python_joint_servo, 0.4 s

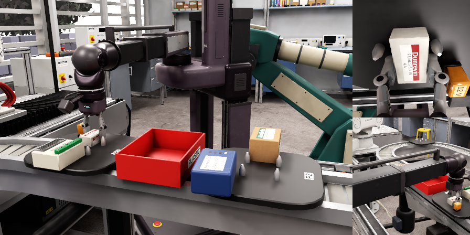R joints -51 184 184 0 -90 7, 589 655 32, 1 0 -100, 68 -73 0, 34. Torso joints 708. Camera 729 1471 304, -40 -88 -27, -91 42 -2
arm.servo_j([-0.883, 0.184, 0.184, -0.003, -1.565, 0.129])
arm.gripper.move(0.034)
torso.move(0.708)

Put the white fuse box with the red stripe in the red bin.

arm.gripper.move(0.032)
torso.move(0.715)
